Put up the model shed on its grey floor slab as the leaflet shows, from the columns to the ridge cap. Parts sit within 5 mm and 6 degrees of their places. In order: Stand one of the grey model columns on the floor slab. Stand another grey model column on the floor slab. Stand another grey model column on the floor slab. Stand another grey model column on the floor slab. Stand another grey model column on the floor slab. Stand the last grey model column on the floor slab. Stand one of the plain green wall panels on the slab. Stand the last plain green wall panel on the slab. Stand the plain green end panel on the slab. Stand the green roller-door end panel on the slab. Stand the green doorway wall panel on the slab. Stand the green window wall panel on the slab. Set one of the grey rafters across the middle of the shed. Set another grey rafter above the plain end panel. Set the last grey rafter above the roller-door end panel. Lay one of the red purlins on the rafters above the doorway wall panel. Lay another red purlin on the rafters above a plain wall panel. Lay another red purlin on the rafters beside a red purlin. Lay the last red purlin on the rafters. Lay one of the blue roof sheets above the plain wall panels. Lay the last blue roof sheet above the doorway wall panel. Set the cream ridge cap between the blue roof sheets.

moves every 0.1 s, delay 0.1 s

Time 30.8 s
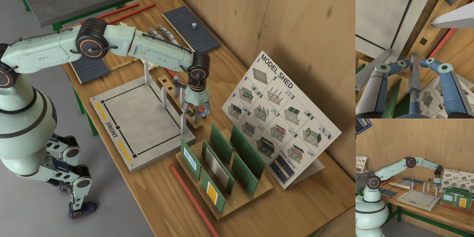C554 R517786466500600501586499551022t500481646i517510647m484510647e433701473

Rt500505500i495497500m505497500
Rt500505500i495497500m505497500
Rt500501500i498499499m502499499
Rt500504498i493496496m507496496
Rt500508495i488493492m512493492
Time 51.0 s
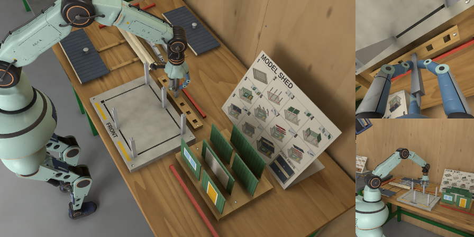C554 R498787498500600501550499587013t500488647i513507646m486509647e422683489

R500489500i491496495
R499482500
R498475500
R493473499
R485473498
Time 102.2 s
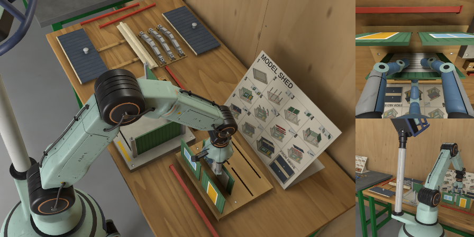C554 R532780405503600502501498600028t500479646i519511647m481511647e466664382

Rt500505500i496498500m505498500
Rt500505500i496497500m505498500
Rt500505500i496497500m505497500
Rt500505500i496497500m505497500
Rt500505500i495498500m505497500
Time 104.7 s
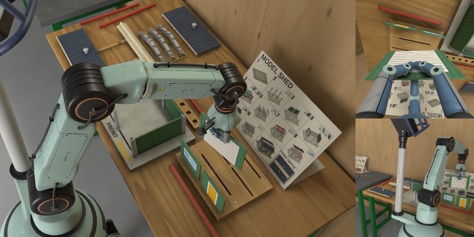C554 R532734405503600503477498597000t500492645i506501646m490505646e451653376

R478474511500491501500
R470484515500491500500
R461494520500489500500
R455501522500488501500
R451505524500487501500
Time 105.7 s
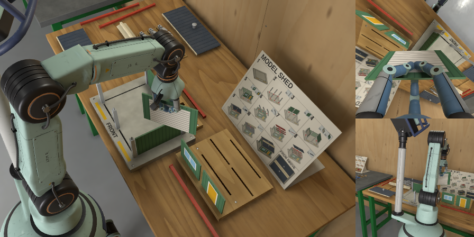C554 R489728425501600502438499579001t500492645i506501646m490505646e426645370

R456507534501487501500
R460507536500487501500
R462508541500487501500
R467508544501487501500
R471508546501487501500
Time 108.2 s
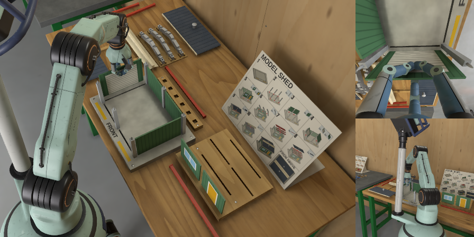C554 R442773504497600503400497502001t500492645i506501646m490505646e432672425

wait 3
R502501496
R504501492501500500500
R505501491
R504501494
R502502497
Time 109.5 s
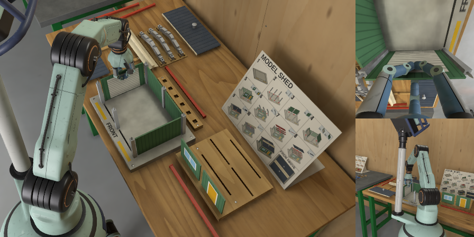C554 R444776501497600504400497502001t500492645i506501646m490505646e433671424

hold
hold
R500500500
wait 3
R500505500
R500509500t500512493i483492488m519489488
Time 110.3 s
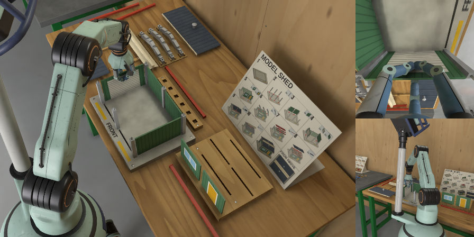C554 R444778501497600504400497502001t500492645i506501646m490505646e433671424

R500507500t500504498i494497497m507496497
Rt500499500i501500500m499500500
Rt500497500i503501500m498501500
Rt500495500i504502500m496502500
Rt500491500i511507500m492505499
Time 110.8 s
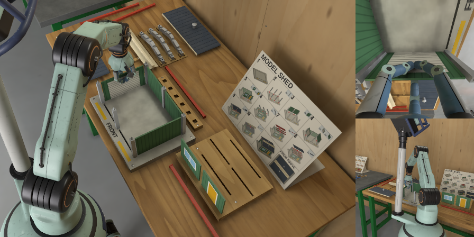C554 R444780501497600504400497502005t500490645i507502646m488506647e433672425

Rt500491501i510508500m492505499
Rm496503500
Rt500497501i503503501
Rm501500500
R500498500t500495500i504502500m498502500
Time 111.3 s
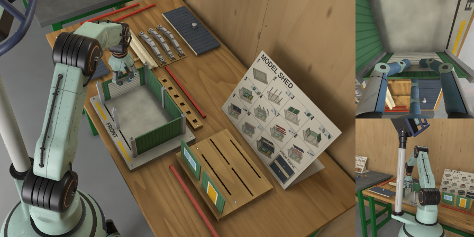C554 R444780501497600504400497502026t500480646i518510646m481511647e433672425

R500490500
R500480500i503502500
R501473498
R503473495500501500500
R509481486500502500500
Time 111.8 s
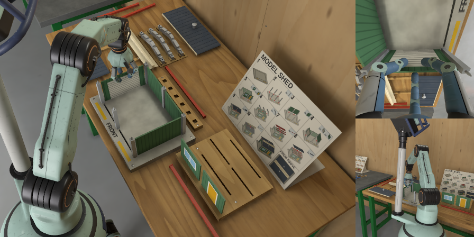C554 R444773500497600504400497502034t500475646i521512646m479513647e432669422

R517488476500503500500
R524494467500508500500
R527497461499513500500
R528498458499516500500
R528499459499517500500
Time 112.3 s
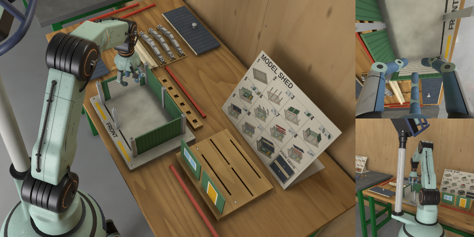C554 R454767486498600505401497514034t500475646i522512646m479513647e435661411

R529499459499517500500
R529499458499517500500
R528499459499517500500
R528499459499517500500
R528499459499518500500
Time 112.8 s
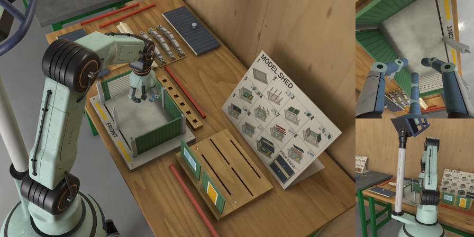C554 R469766464499600505411497545034t500475646i522512646m479513647e438655397

R529499459499518500500
R529499459498517500500
R528500458498517500500
R528499458499517499500
R528499459499517499500
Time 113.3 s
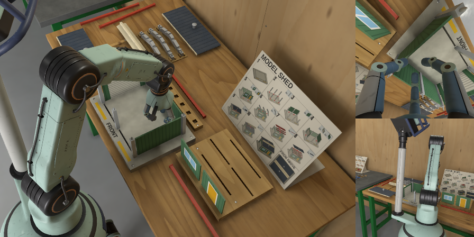C554 R485766442499600504430497571034t500475646i522512646m479513647e440651387

R529499459499518499500
R529500459499518500500
R528500459499517500500
R529499459499517499500
R529499459500517499500
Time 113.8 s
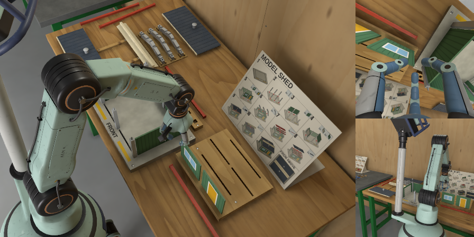C554 R500765419501600503457497590034t500475646i522512646m479513647e442650380

R528499459500517499500
R528500459499517500500
R529500459499517500500
R528500459499515499500
R527501461499513499500
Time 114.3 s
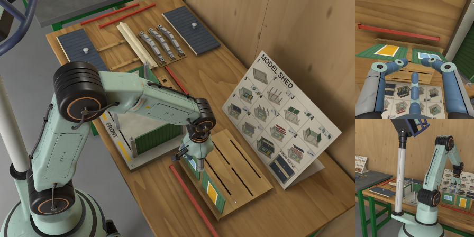C554 R516765397502600503488497599034t500475646i522512647m479513647e448652375

R523504467500508499500
R518507475500504499500
R510508485
R504508494499500500500
R501505499
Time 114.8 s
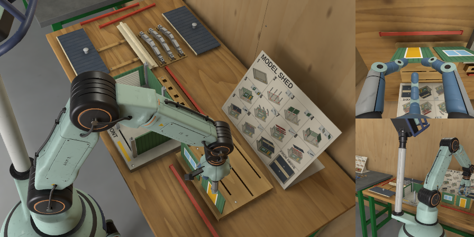C554 R527767382503600503502497600034t500475646i522512647m479513647e455655371

R500502500
hold
hold
hold
R500507500
R499514499
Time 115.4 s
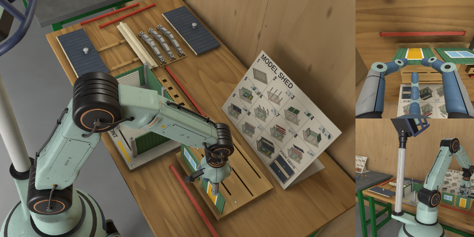C554 R527769381503600502501497600034t500475646i522512647m479513647e456655371

R499521499
R500524499
R500520500
R500514500
hold
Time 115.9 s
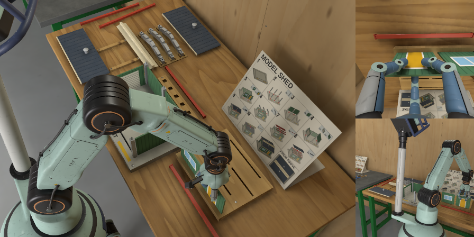C554 R527779381503600502501498600034t500475646i522512647m479513647e461658372

R500502500
hold
Rt500504500i496498500m504497500
hold
Rt500504500i496498500m504497500
Rt500504500i496498500m505497500
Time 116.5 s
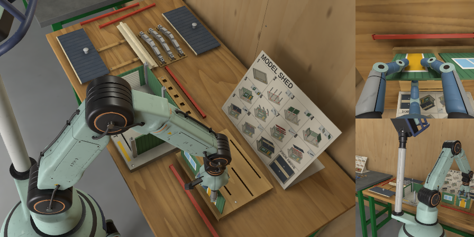C554 R527780381503600502501498600028t500478646i519511647m481511647e462659372

Rt500504500i496498500m505497500
Rt500504500i496497500m505497500
Rt500504500i496497500m505497500
Rt500504500i496497500m505497500
Rt500504501i495498500m505497500
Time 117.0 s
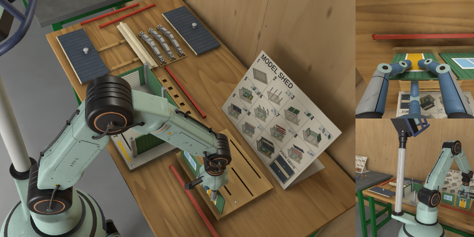C554 R527780381503600502501498600015t500484646i514508647m488507647e462659372

Rt500504501i495498500
Rt500499500i494497500m501500499
Rt500499499i494497499
Ri493497499
Rt500510497i490495494m512493494
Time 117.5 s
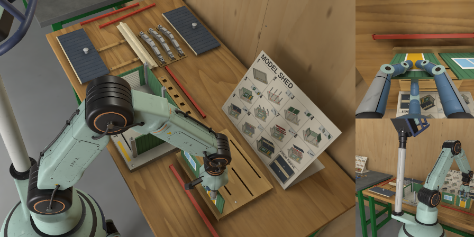C554 R527780381503600502501498600009t500486647i509504648m489506648e462659372

Rt500517493i482491487m521488487
Rt500520489i476488480m527485480
Rt500517490i478490483
hold
R500496500m526485481
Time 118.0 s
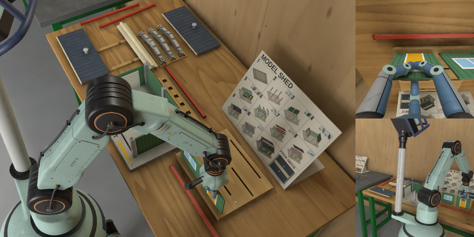C554 R527780381503600502501498600001t500492645i506501646m490505647e462659372

R500488500
R497482501
R492479503
R483478508
R471476514t500516490i479492484
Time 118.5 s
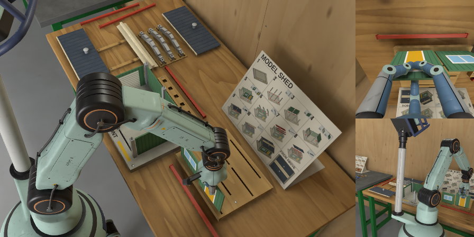C554 R525773382503600502501497600001t500492645i506501646m491506647e457656372

R461477518
R457477520
R455477521i478492485m525484481
R454476522
R455476524
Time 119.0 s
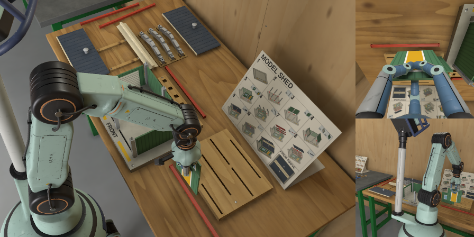C554 R503760392504600502501498600001t500492645i506501645m491506647e436647371

R457477526
R458477529
R460477531
R462477534
R464476536i479493486m525483481
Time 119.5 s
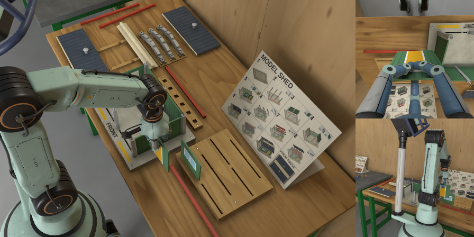C554 R480747407504600502501498600001t500492645i506501645m491506647e416643363

R466476538
R468477539
R469478541
R471480541
R473486539
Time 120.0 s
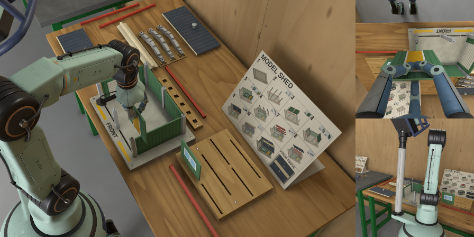C554 R463735427504600502501498600001t500492645i506501646m491506647e415643358

R476496534
R482510525
R488523517i479494486m525483480
R493537511
R497547505
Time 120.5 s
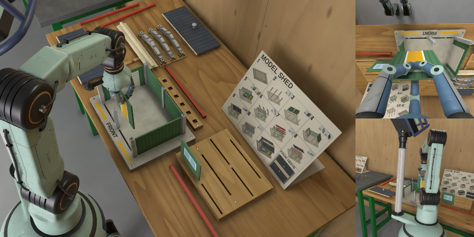C554 R452739440503600502501498600001t500492645i506501645m491506647e421644364

R499553501
R500553500
R500547500t500517489i479495487m525482480
R500540500
R500528500
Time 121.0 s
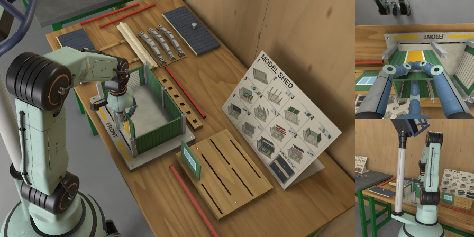C554 R452766441503600502501498600000t500492645i506502646m491506647e427646378

R500518499
R500510499
R500504500
hold
hold
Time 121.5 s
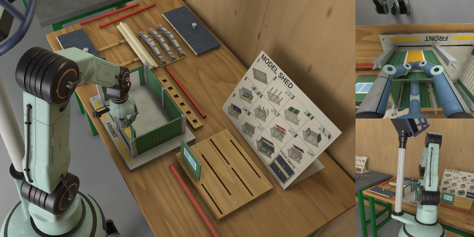C554 R452773441503600502501498600000t500492645i506502646m491506647e429648384

Ri480496488
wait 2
R496500497500501500500
R492501495501502499500
R491502495
R493502495500501499500
R496503498500501500500
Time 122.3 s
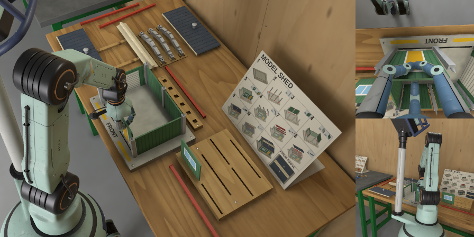C554 R449774439504600503503497600000t500492645i506502646m491506647e428647382

R499504499m525481479
R500504500
R500504500
R500506500i480497489
R500507500
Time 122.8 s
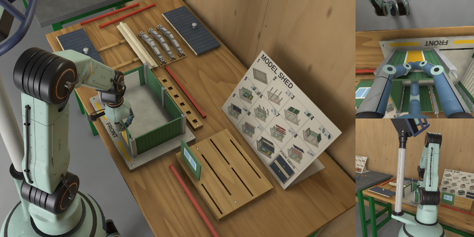C554 R448776439504600503504497600000t500492645i506502646m491505647e429648383

R500505500
hold
hold
hold
hold
R500505500
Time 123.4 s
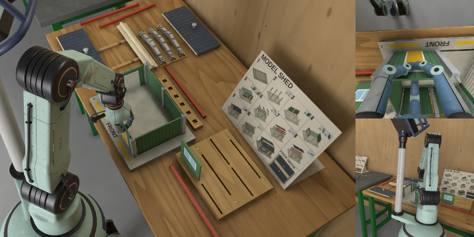C554 R448778439504600503504497600001t500492645i506502646m491506647e429648385

R500509500t500513492i485498492m520485485
R500507500t500505498i495499498m507494496
Rt500499500i501500500m499500500
Rt500497500i503502500m498501500
Rt500495500i504503500m496502500
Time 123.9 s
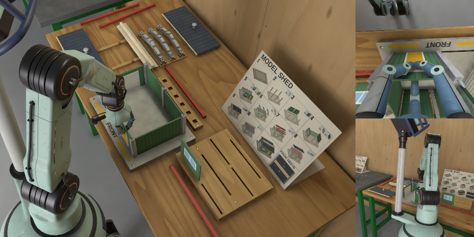C554 R449780439504600503504497600003t500491645i507502646m489506647e430649387

Rt500489500i511507500m492505499
Rt500490501i510508500m492504499
Ri507505500m496502499
Ri503503501
hold
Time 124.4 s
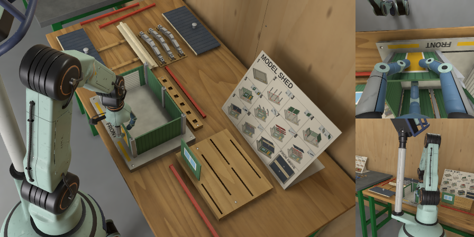C554 R448780439504600503504497600025t500480646i517510646m481511646e430649387

R500498500t500496500i504502500m497502500
R500490500i503502500
R500480500
R501472500
R503470499
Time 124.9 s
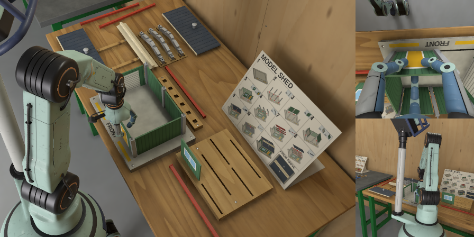C554 R448776439504600503504497600033t500475646i521512646m479512646e429648383

R510474495
R519480491
R531487486
R541493482499499500500
R546498480
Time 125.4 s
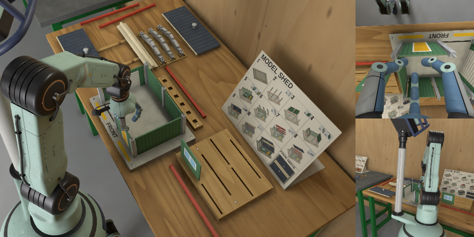C554 R457764435504600503504496600034t500475646i521512647m478513646e426645374

R548501479
R548502478
R547502478499499499500
R548502478
R547502478
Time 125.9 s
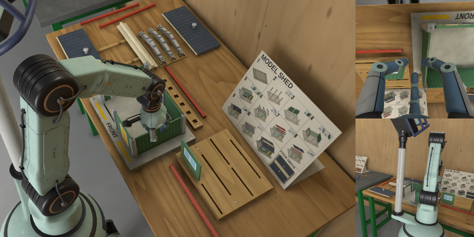C554 R482764424503600503502497600034t500475646i521512647m478513646e431647376

R546503479
R543505481499499500500
R536507484
R527509488
R515509493
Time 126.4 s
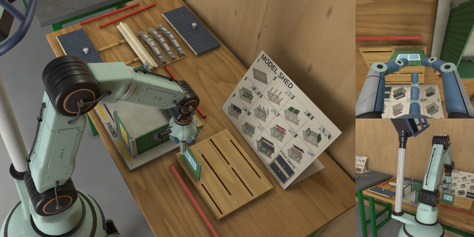C554 R505765414502600503501497600034t500475646i521512647m478513646e443651379

R506508497
R501506500500500499500
hold
R500500500
hold
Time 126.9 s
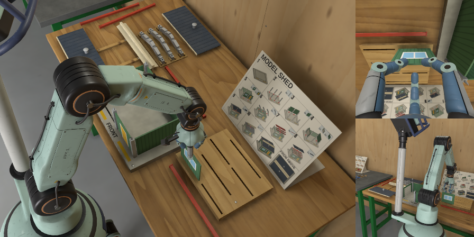C554 R509769412503600502501498600034t500475646i521512647m478513646e447652380

hold
hold
R500506500
R500514499
R500520499
R500523499
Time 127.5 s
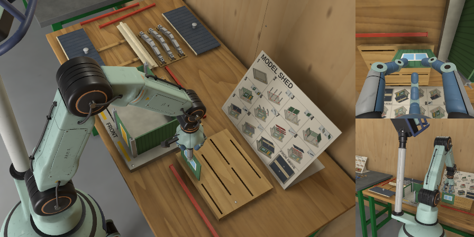C554 R509773412503600502501498600034t500475646i521512647m478513646e448653380

R500519500
R500512500
R500506500
hold
hold
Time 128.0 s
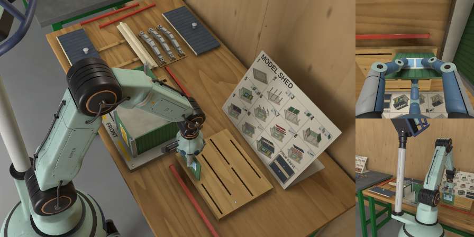C554 R509780412503600502501498600034t500475646i521512647m478513646e453656382

Rt500504500i496497500m504498500
hold
Rt500504500i496497500
Rt500504500i495498500m504498500
Rt500504500i495498500m504498500
Rt500504500i495498500m504498500
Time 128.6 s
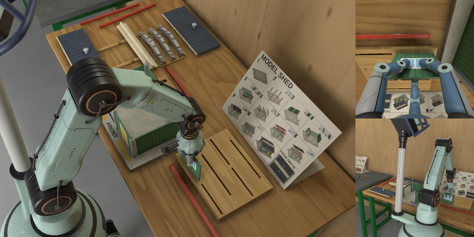C554 R509780412503600502501498600024t500480646i517509647m482510646e453656382

Rt500504500i495497500m504497500
Rt500504501i496497500m504497501
Rt500504500i495497499m504497500
Rt500505500i495497500m505497500
Rt500505500i495497500m501499500
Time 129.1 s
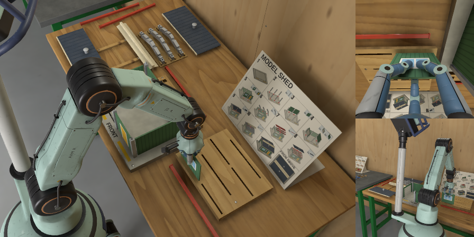C554 R509780412503600502501498600010t500487647i510506647m488507647e453656382

Rt500505500i495497499m501500499
Rt500503498i494497496m508496496
Rt500509494i486493490m518490489
Rt500515490i479489484m526485482
Rt500517489i478490483m526485481
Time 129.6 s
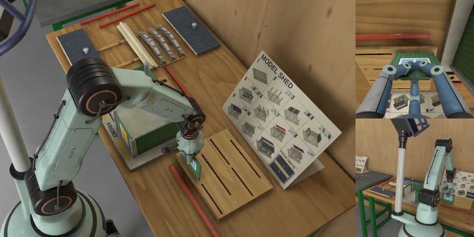C554 R509780412503600502501498600003t500491646i506502646m489506647e453656382

R499499500t500516490i478490484
R499493500
R500485500m524486483
R500476500i478491485
R500469500
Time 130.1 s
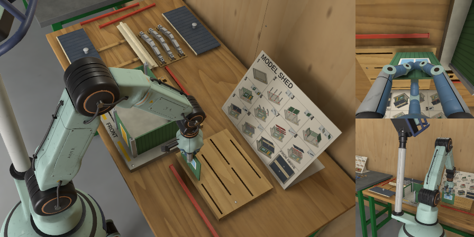C554 R509777412503600502501498600001t500492645i506502645m490505646e451655382

R500461500m525485482
R500455500
R497455502
R493459506
R486466512i478492484
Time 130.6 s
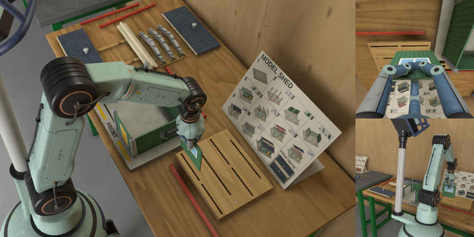C554 R509756412503600503501497600001t500492645i506502645m490505646e440649376

R480474517
R472482524
R466489529
R461495532i477493485m524485482
R459498534
